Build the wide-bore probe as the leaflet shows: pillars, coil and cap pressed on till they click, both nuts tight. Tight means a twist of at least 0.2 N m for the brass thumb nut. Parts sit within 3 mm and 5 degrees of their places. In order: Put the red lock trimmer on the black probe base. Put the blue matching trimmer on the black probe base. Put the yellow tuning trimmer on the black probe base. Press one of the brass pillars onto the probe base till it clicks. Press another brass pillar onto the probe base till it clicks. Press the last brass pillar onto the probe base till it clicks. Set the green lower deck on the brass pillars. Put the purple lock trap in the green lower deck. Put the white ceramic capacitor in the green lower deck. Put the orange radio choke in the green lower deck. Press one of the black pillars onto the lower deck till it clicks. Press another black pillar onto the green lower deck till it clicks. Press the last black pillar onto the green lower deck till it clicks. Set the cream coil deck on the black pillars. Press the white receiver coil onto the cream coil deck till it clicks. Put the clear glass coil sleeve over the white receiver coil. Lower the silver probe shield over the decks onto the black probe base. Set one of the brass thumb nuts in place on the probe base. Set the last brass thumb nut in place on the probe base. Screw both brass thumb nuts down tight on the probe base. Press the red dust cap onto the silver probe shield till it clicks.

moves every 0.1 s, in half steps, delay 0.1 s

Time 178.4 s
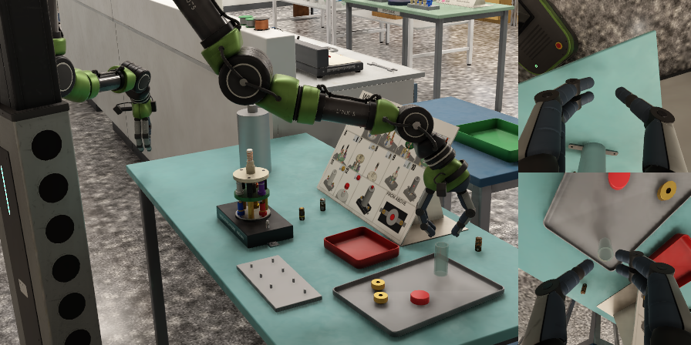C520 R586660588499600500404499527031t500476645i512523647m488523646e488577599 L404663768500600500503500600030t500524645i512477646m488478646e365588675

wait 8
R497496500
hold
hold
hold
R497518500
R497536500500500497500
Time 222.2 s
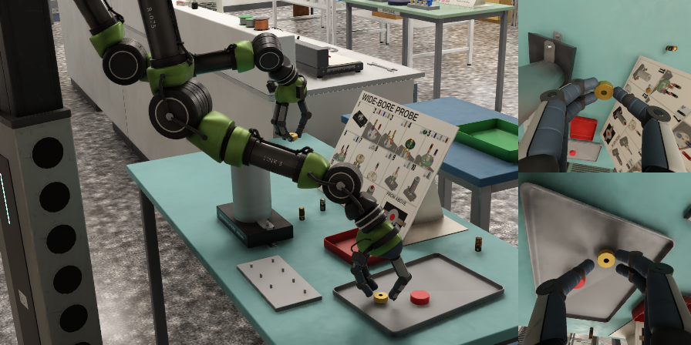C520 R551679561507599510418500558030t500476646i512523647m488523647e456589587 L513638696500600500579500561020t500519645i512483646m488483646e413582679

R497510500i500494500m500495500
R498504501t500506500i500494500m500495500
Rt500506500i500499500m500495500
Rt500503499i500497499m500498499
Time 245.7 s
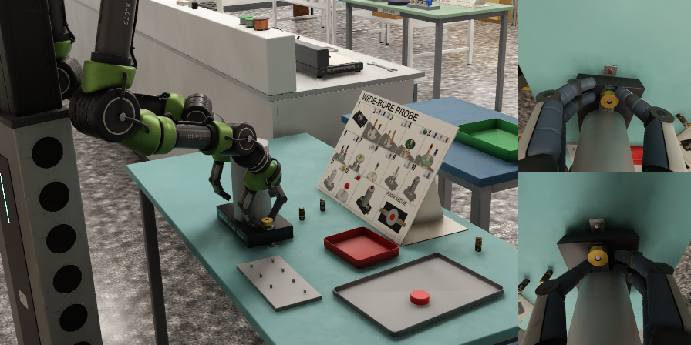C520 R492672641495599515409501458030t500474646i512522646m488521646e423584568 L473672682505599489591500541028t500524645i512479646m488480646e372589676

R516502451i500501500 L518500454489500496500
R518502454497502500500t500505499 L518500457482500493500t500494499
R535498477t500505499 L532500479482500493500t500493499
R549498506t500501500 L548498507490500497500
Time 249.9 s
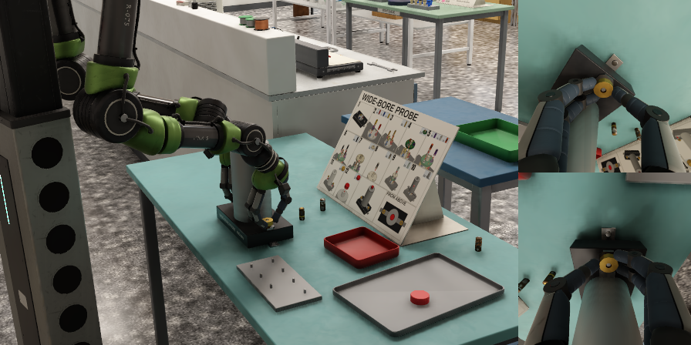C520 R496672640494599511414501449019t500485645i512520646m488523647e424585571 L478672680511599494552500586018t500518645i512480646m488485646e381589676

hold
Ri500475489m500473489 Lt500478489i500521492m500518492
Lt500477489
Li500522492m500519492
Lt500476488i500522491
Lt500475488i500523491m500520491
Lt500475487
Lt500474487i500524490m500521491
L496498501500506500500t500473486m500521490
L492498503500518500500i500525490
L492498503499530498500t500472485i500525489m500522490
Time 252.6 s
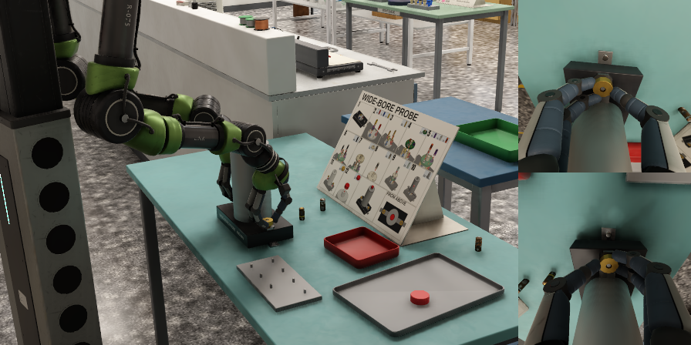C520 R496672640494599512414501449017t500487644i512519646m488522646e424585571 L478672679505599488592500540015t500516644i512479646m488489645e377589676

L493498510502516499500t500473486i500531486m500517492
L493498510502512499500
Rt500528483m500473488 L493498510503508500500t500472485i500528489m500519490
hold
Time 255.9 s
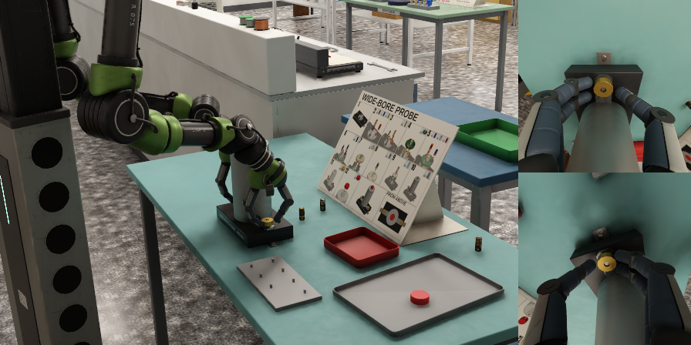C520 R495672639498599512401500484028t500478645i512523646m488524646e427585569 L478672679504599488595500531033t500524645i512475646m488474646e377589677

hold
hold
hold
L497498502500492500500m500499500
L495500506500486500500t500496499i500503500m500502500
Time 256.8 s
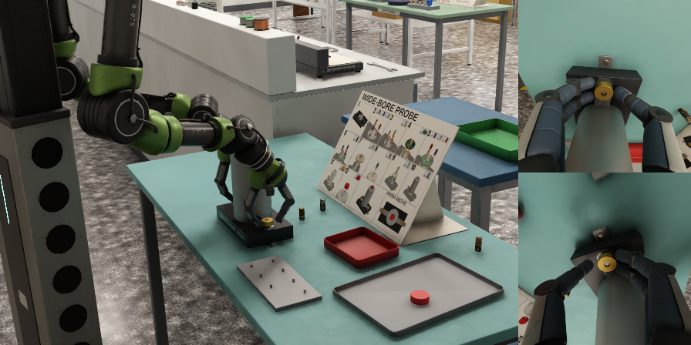C520 R496672639498599512401500484032t500475645i512524646m488524646e427585569 L476672681505599489592500540027t500522645i512478646m488478646e376589676

L490500513500498500500i500499500m500499500
hold
hold
hold
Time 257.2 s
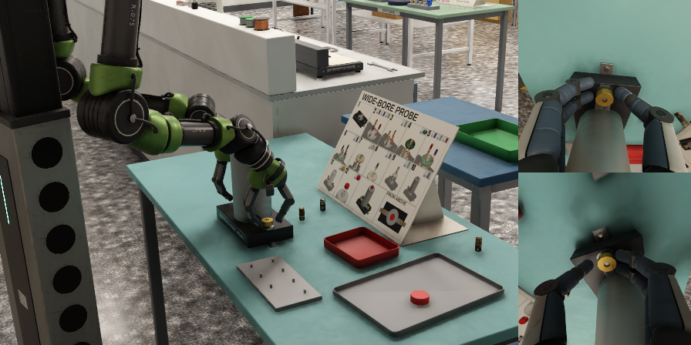C520 R496672639498599512401500484032t500475645i512524646m488524646e427585569 L475672683505599489591500541030t500523645i512477646m488477646e374589676

L482498506
L469498508
L475498496
L493498478
L510498463
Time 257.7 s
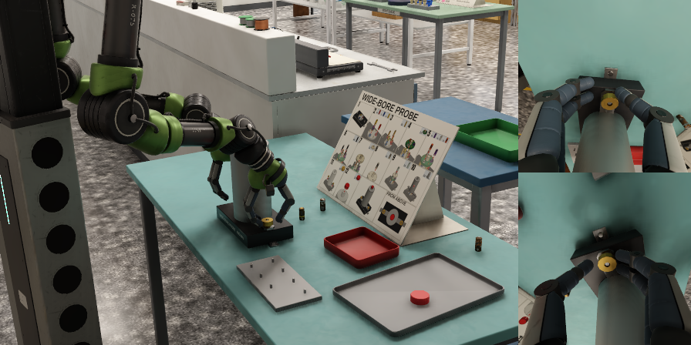C520 R496672639498599512401500484032t500475645i512524646m488524646e427585569 L472672684505599489591500541030t500523645i512477646m488477646e371589676

L516500458
L520500450489500496500t500499500
L524500448480502493500
L535500469t500492499
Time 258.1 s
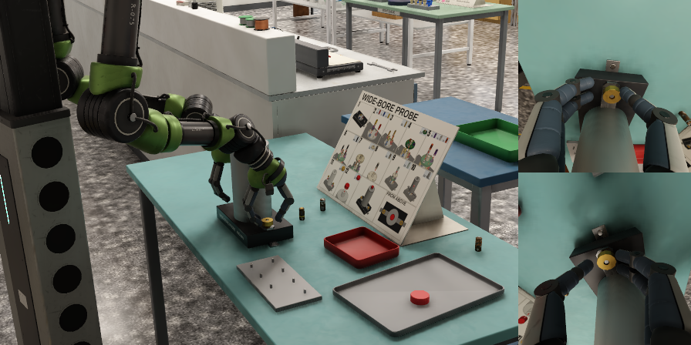C520 R495672640498599512401500484032t500475645i512524646m488524646e427585569 L474672679506599488591499542037t500531646i512477646m488477646e373589677

L547498500t500491499
L539498526506500501500
L516500538515500506500t500499500
L494500542518500507500t500501500
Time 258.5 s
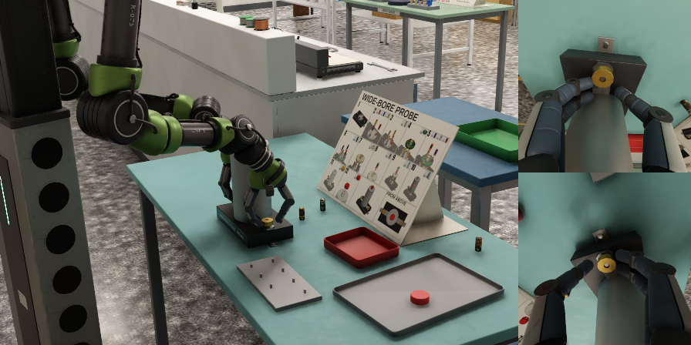C520 R495672639498599512401500484032t500475645i512524646m488524646e427585568 L481672676508598482591500541030t500522645i512474647m488477646e379589676

L486498545t500502500i500508499
L483496545i500511498
L476498545i500512498m500505499
L462498526i500505499m500510498
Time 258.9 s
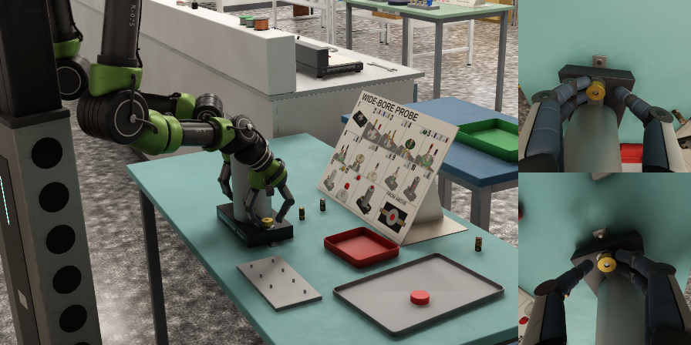C520 R496672639498599512401500484032t500475645i512524646m488524646e427585569 L479672683505599489591500541035t500524645i512474647m488469648e379589677

L449500498i500499500m500512498
L458500474m500508498
L483500460m500501500
L505500456
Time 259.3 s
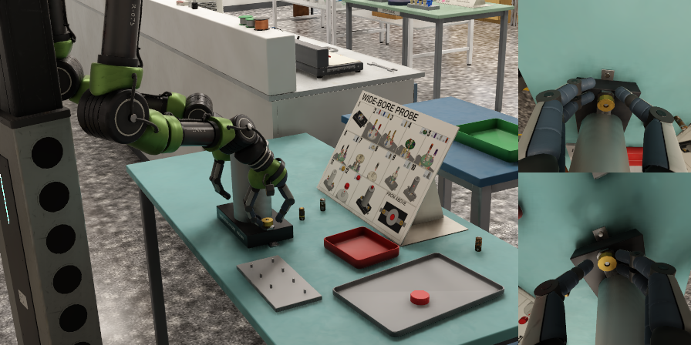C520 R496672639498599512401500484032t500475645i512524646m488524646e427585569 L472672685505599489591500541029t500524645i512478646m488479646e372589676

L515500456497500500500m500498501
L519500451486500495500
L520500453480502493500t500493499
L534500475482502493500t500491498m500499500
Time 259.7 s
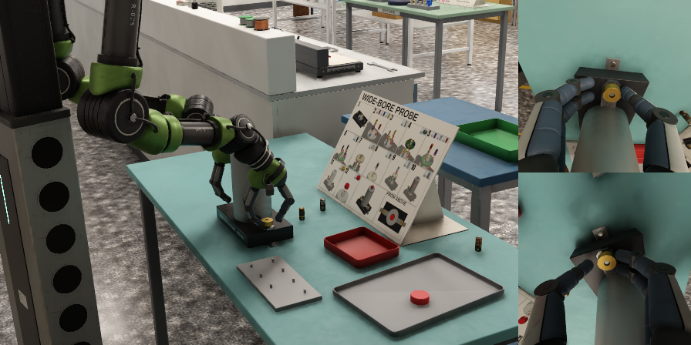C520 R496672640498599512401500484032t500475645i512524646m488524646e427585569 L474672679506599488591500542037t500531647i512477646m488478647e373589677

L547498503492502496500t500491498
L539498526507500502500t500496499
L516498538518500507500t500500501
L494500542t500502501
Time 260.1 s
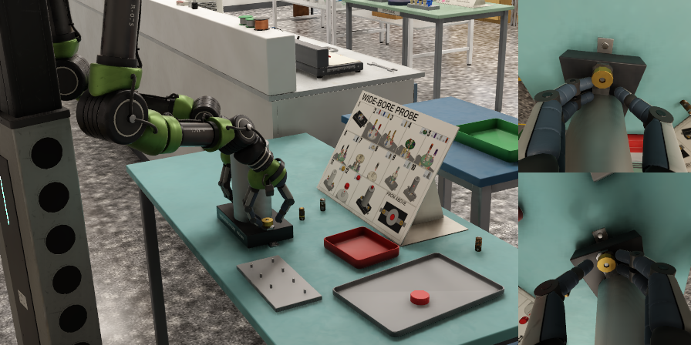C520 R495672639498599512401500484032t500475645i512524646m488524646e427585569 L481672676508598482591500541030t500522645i512474647m488477647e379589676

L485498546i500509499
L482498546i500512498
L480498547i500512498
L487498537i500506499m500510498
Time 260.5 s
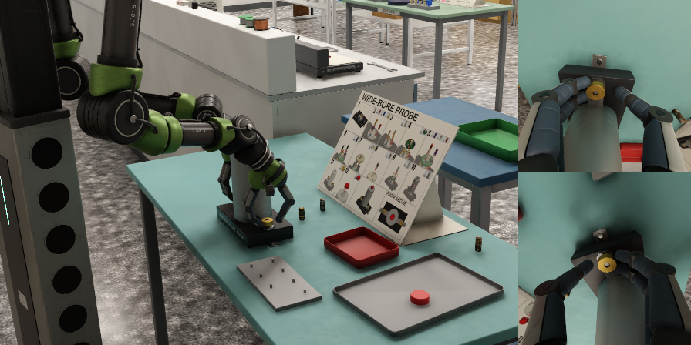C520 R496672639498599512401500484032t500475645i512524646m488524646e427585569 L479672683505599488591500541035t500524646i512475647m488469648e378589677

Li500499500m500512498
Lm500512498
Lm500510498
hold
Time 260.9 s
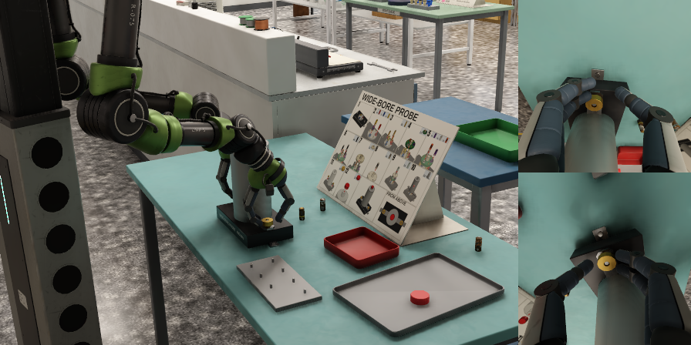C520 R495672639498599512401500484032t500475645i512524646m488524646e427585569 L477672688505599488591500541030t500524646i512479646m488474647e377589677

Lm500509498
L498498494
L495498484m500509497
L494500475503494500500
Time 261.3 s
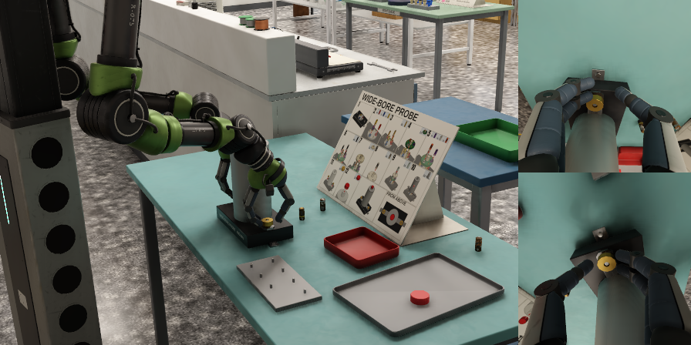C520 R495672639498599512401500484032t500475645i512524646m488524646e427585569 L477672687505599489591500541030t500524646i512478646m488476647e377589677

L495498469503484500500
L499496468500472500500
L504496475499460498500m500505499
L505498484500454497500m500504499
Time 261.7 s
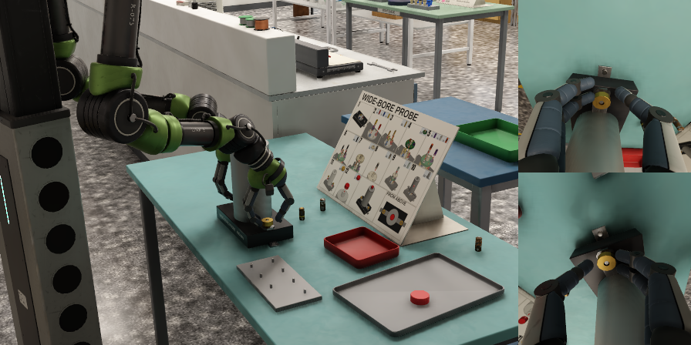C520 R495672639498599512401500484032t500475645i512524646m488524646e427585569 L475673684505599490588500547029t500524646i512477646m488479646e376589676

L507498490502450499500
L507498492502450499500
L507498492502450499500m500503500
L504498492500454500500
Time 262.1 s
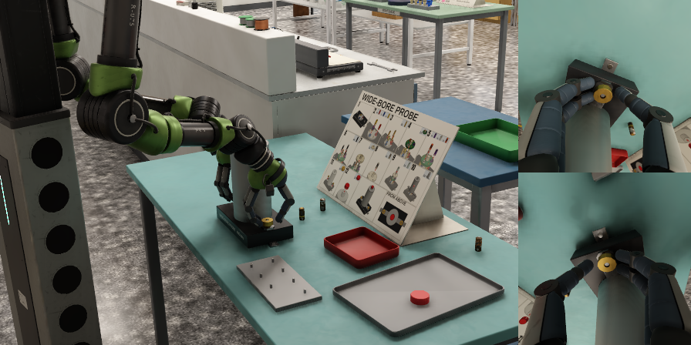C520 R496672639498599512401500484032t500475645i512524646m488524646e427585569 L476672681508599492573500569029t500524646i512477646m488479646e377589676

L504498492500460500500
L501498494500470500500
L499498496502482499500m500501500
Lm500498500
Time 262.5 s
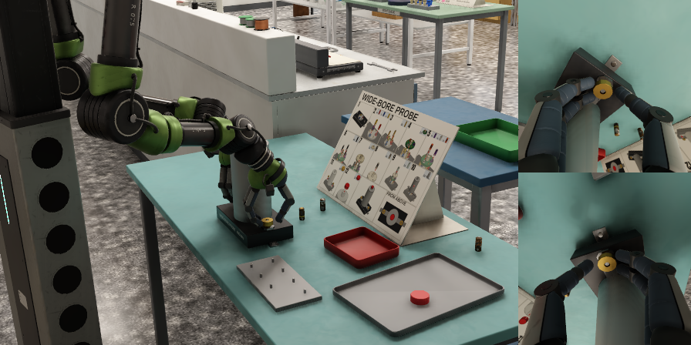C520 R496672639498599512401500484032t500475645i512524646m488524646e427585569 L477672680510599494554500584028t500524646i512477646m488481646e381589676

Lm500497501
L498500501t500495500i500504500m500504501
Lm500504500
Lt500495500i500505500m500505500
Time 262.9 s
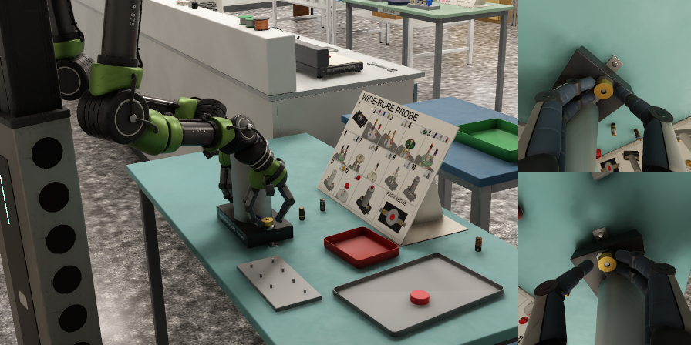C520 R496672639498599512401500484032t500475645i512524646m488524646e427585569 L477672680511599495551499586028t500523646i512478646m488479647e381589676

Lt500495500i500499500m500501500
Lt500488495i500509497m500510496
Lt500477489i500518493m500520492
Lt500469481i500526488m500527487
Lt500470483i500525489
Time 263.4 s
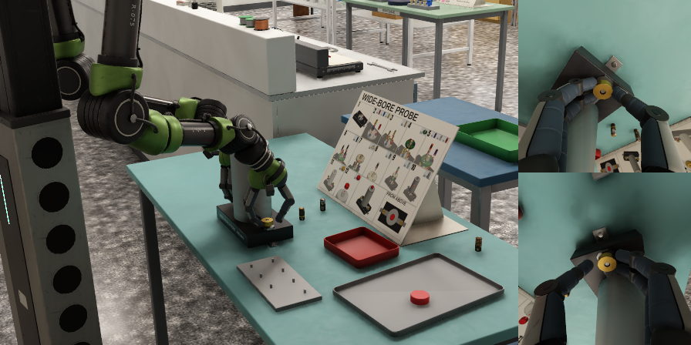C520 R496672639498599512401500484032t500475645i512524646m488524646e427585569 L477673680510599495551499586018t500517645i512481646m488483646e381589676

Li500525489m500526488
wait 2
L497496500499514498500
L496494501497528500500
L496494501497538500500
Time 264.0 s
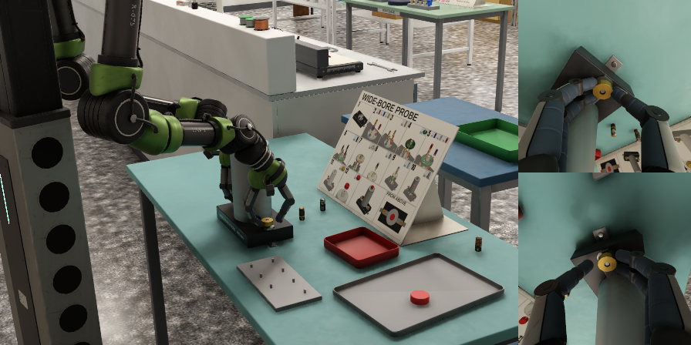C520 R496672639498599512401500484032t500475645i512524646m488524646e427585569 L477673680510599494553499585017t500517644i512481646m488484646e381589676

L496496501500542500500
L496496501502542499500
L496496501502542499500
L494496502500534500500
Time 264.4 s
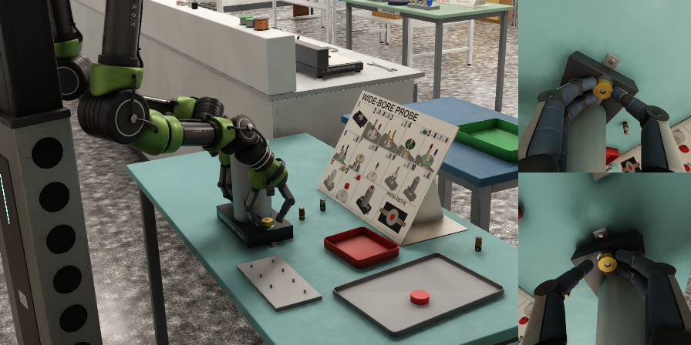C520 R496672639498599512401500484032t500475645i512524646m488524646e427585569 L478673680508599491570500571017t500516644i512481646m488485646e379589676

L494496502500526500500i500527488
L497498500500496500500
hold
hold
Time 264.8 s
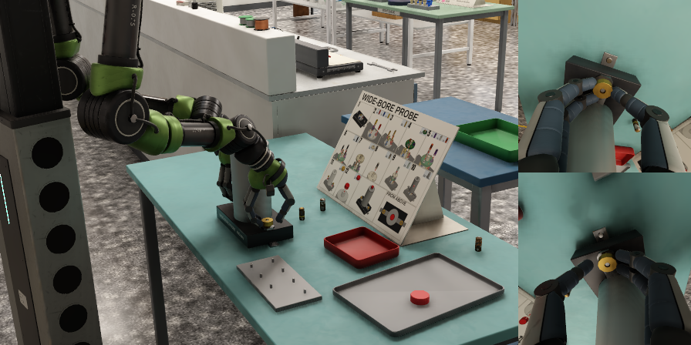C520 R496672639498599512401500484032t500475645i512524646m488524646e427585569 L478673680507599490579501562017t500516644i512481646m488485646e378589676

hold
hold
R499488498 Lt500478489i500521492m500518492
R499476496 L496496501t500492497i500507498m500506498
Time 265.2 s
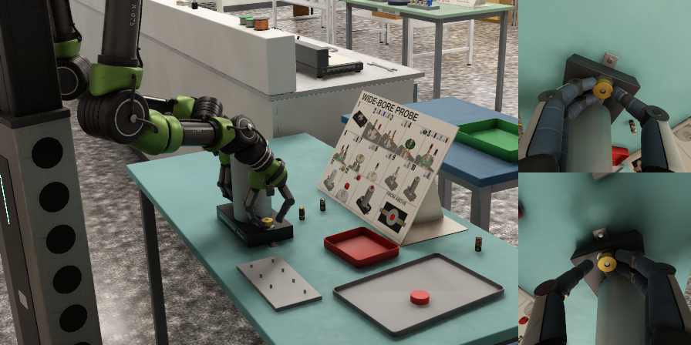C520 R496672639498599512401500484032t500475645i512524646m488524646e427585569 L478673680508599490576501565017t500516644i512481646m488485646e378589676

R502464489 Lt500501500i500499500m500499500
R506460478 Lt500502500i500498500m500498500
R511460464 Lt500503500i500497500m500497500
R518462457t500496500i500504500m500504500 L498496501t500503500i500497500m500497500
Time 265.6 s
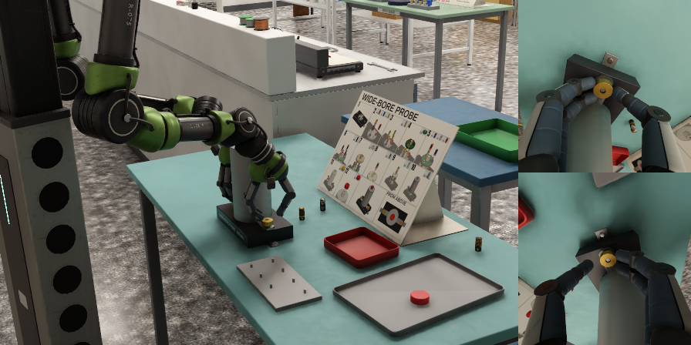C520 R497666637498599512401500484032t500475645i512524646m488524646e425584568 L478672680508599490576500565022t500519645i512478646m488483647e378589676

R518466464 L498488501
R523470473499504498500 L497480502i500500499m500498499
R541476472497508500500 L493468510i500501500
R566484461497512500500 L488462521t500501500m500497500
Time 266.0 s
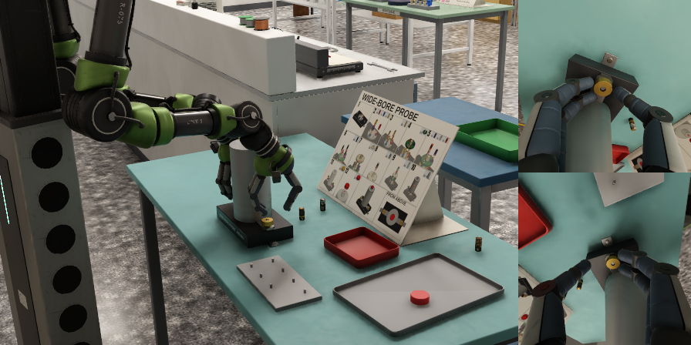C520 R500661631498599512401500485039t500471645i512527646m488528646e420583568 L477670680508599490576500565026t500522645i512477646m488480646e378589676

R592492449497516500500 L483460535t500502501i500500501m500497501
R608500440496520498500 L482462543t500503501m500497501
R617506433494522499500 L487464540500498500500i500499500
R619508429494524499500 L495462531503494500500
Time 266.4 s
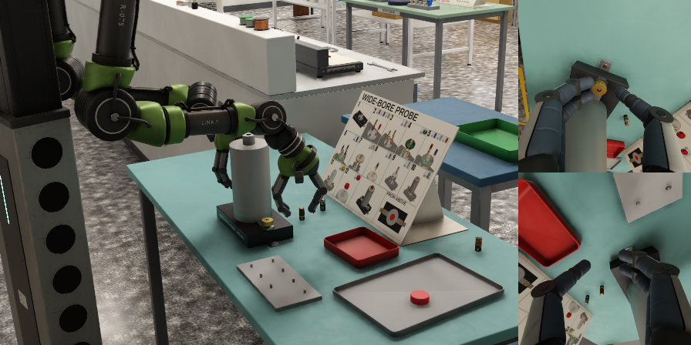C520 R516660623499599511400500495040t500471645i512527646m488528646e422586578 L475664686508599490576500565030t500524645i512477647m488477647e374589676

R617508423494526499500 L509454536504488502500
R614506418494528499500 L518448551505480504500t500496500i500505500m500505500
R608506410493528500500 L528440574506472505500t500495500
R600508403493528500500 L532436591508466507500t500495500m500506500
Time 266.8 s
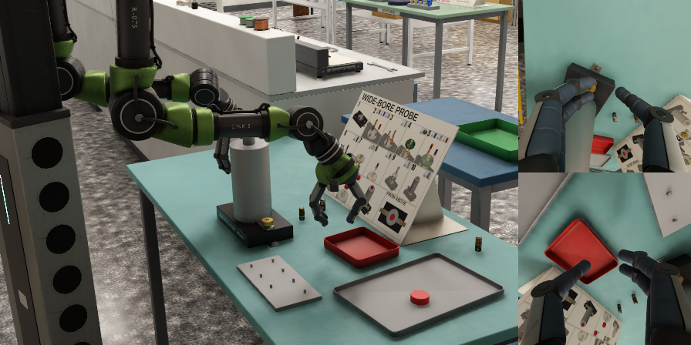C520 R536661610500600508400500510040t500471645i512528646m488528646e434589587 L476656693507599493571500571028t500523645i512478647m488478647e374589676

R591508398493528500500 L535434601506462508500t500495500i500505500m500506500
R583508391493528500500 L536434605507460510500t500495500i500505500m500505500
R577506386493526500500 L533436602506464508500t500495500i500505500m500506500
R571506380493526500500 L532440593506468508500t500495500i500505500m500506500
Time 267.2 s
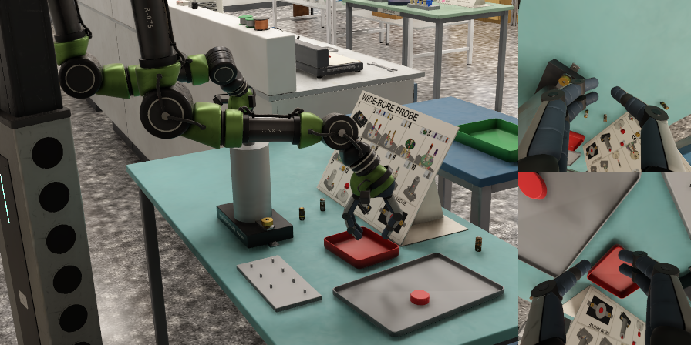C520 R552663593501600505403499526040t500471645i512528646m488528646e449589590 L482645710504600497553500585016t500517645i512484647m488485647e385589678

R567506378493524500500 L522454573505478506500t500495500i500505500m500506500
R562508379494524499500 L515466551504484505500t500495500i500505500m500506500
R557514388494520499500 L507480530t500495500i500505500m500506500
R546520404496516501500 Lt500495500i500505500m500505500
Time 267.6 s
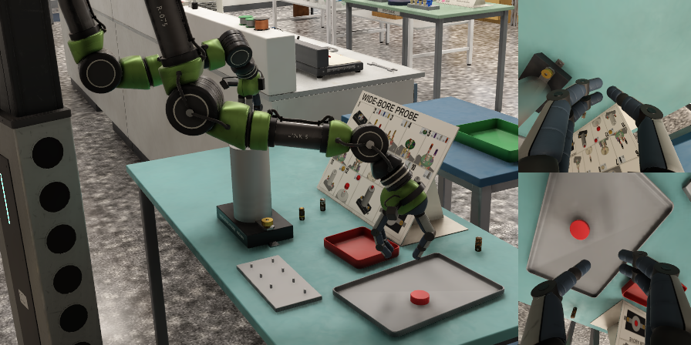C520 R564665572500600502408500539040t500471645i512528646m488528646e463588588 L487638723500600500542500591004t500511645i512489647m488492647e395587682

R530526436496512501500 Lt500495500i500505500
R515526466 Lt500496499i500503499m500504499
R503518488 Lt500487493i500511495m500511494
R500508497 Lt500477486i500519490m500519489
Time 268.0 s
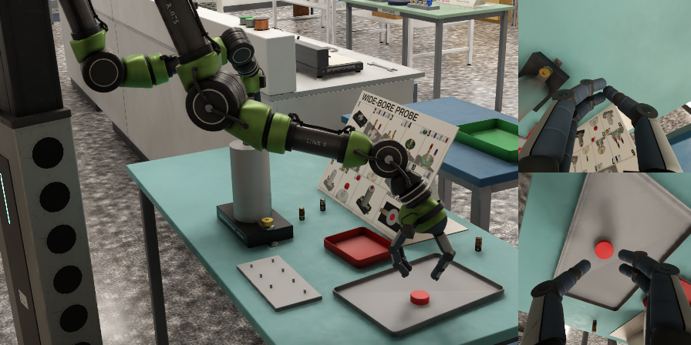C520 R570670562500600500411500545040t500471645i512528646m488528646e473585584 L487637724500600500541500591000t500506645i512494646m488496647e397587683

Lt500471480i500524486m500524485
Lt500474482i500521488
Lm500521487
Lt500480485m500519489
hold
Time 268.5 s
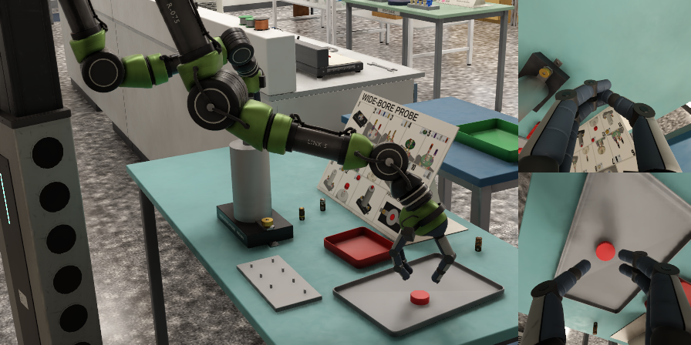C520 R570670561500600500411500545040t500471645i512528646m488528646e474584584 L487637724500600500541500591000t500498641i512500644m488501644e397587683

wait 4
L496500501
R496496501
hold
hold
hold
R498512501
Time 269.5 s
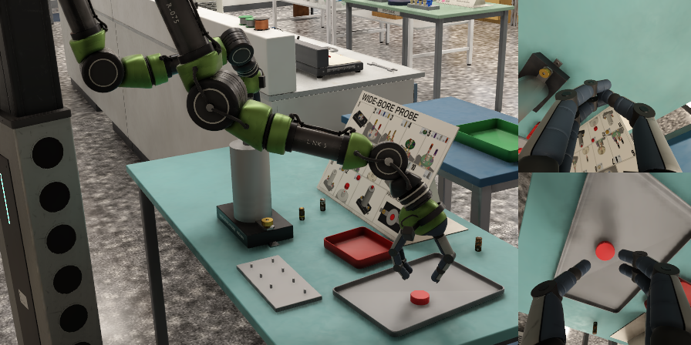C520 R570670562500600500411500545040t500471645i512528646m488528646e474585584 L487637724500600500541500591000t500498641i512500644m488502644e397587683

R498528501
R498538501
R498540501502500499500
R498536501
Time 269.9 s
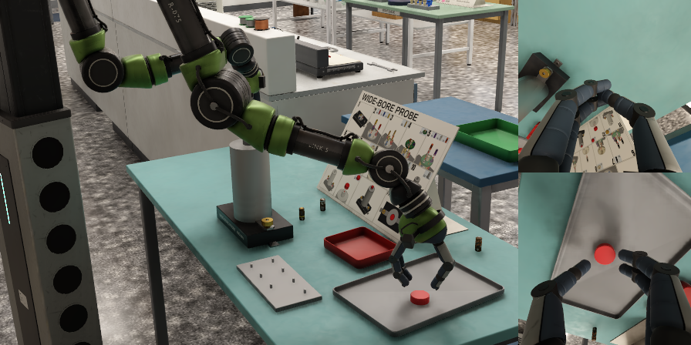C520 R570675562500600500411500545040t500471645i512528646m488528646e476584584 L487637724500600500541500591000t500498641i512500644m488502644e397587683

R496532501
R497522500
R497516500t500503500i500497500m500496500
Rt500504500i500496500m500495500
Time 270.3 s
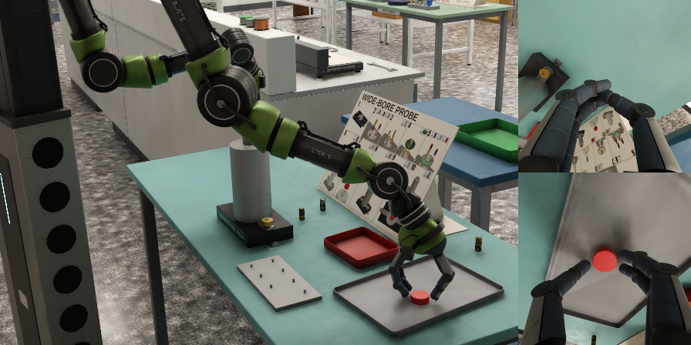C520 R570680562500600501411500546040t500471645i512527646m488528646e479583583 L487637724500600500541500591000t500498641i512500644m488502644e397587683

R497506500t500504500
R498500501t500504500i500496500m500495500
Rt500504500i500496500m500495500
Rt500503500i500499500m500498500
Rt500510496i500493498m500492497
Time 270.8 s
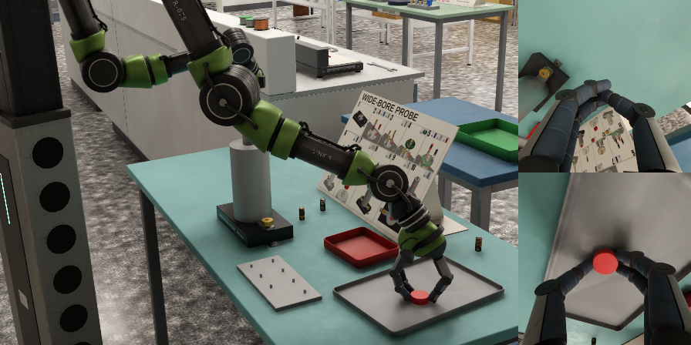C520 R570681562500600500411500546031t500475645i512523646m488523647e480582583 L487637724500600500541500591000t500498641i512500644m488502644e397587683

Rt500518493i500487496m500486495
Rt500520492i500485495m500484495
Rt500520493i500484495m500483495
Rt500519493
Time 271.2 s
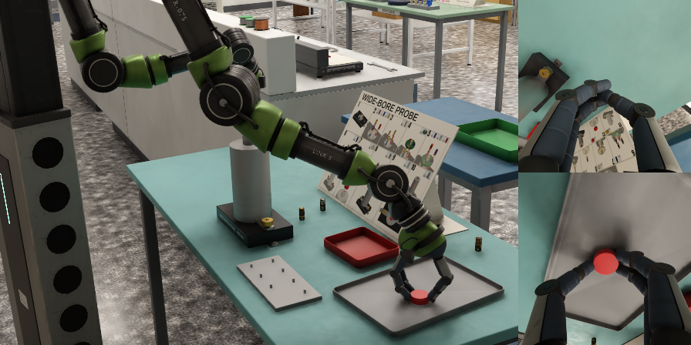C520 R570682562500600500411500546028t500478644i512523646m488522646e480582583 L487637724500600500541500591000t500498641i512500644m488502644e397587683

R497494500
R497484500i500484495m500483494
R492468506
R483446517500498500500
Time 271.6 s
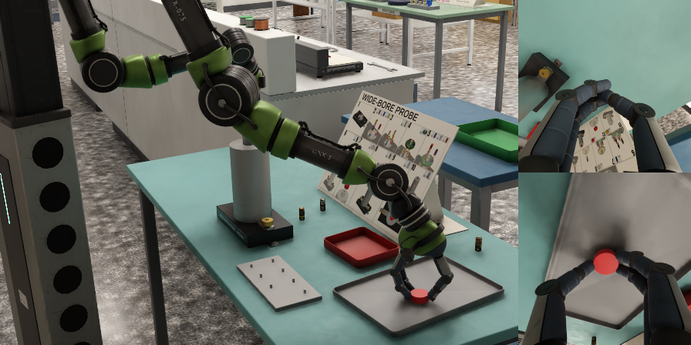C520 R570680562500600501411500546028t500478644i512523646m488522646e480582583 L487637724500600500541500591000t500498641i512500644m488502644e397587683

R467430537500494500500
R450422560500490500500 L496498501
R431424578500488500500
R421430591500488500500
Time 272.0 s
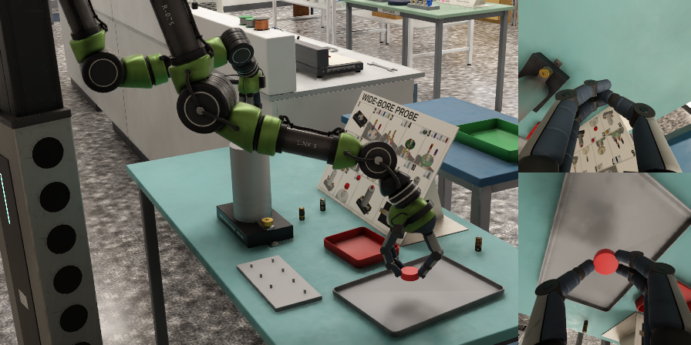C520 R564669568501600500409500542028t500478644i512523646m488522646e469586586 L487637724500600500541500591000t500498641i512500644m488502644e397587683

R416436595501488502500
R415440597501488502500
R417442596501486502500
R415442597500486500500
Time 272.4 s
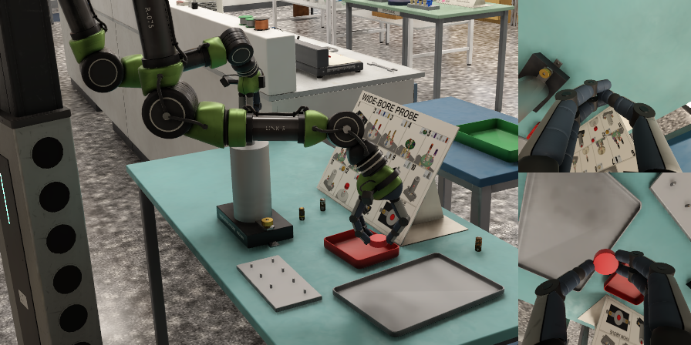C520 R551658584501600500407500536028t500478644i512523646m488522646e450589590 L486637724500600500541500591000t500498641i512500644m488502644e397587683

R415442597501484502500
R415442597501484502500
R415444597501484502500
R417444599501486502500
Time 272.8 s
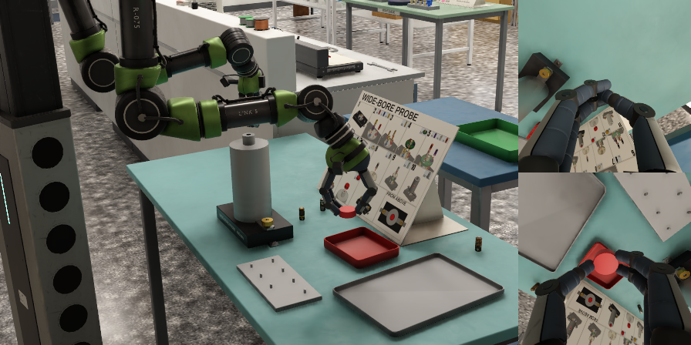C520 R537649601500600500404500527028t500478644i512523646m488522646e436589588 L486637724500600500541500591000t500498641i512500644m488502644e397587683

R417444599501486502500
R417442599501484502500
R415442597501484502500
R415442597501484502500
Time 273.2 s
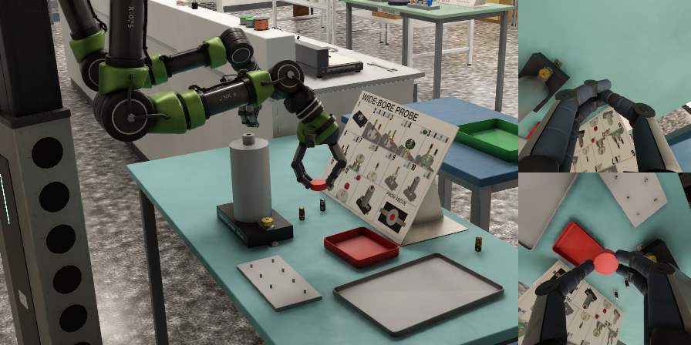C520 R523639617500600500402500518028t500478644i512523646m488522646e429588582 L486637724500600500541500591000t500498641i512500644m488502644e397587683

R417442596501486502500
R415444597501486502500
R417444599501486502500
R417444599501486502500
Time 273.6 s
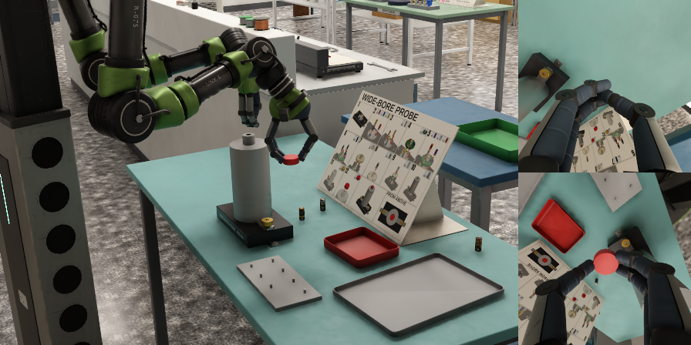C520 R508629633500600500401501510028t500478644i512523646m488522646e429587576 L486637724500600500541500591000t500498641i512500644m488502644e397587683

R417444599501488502500
R417444599501488502500
R422452593501490502500
R431468581501490502500
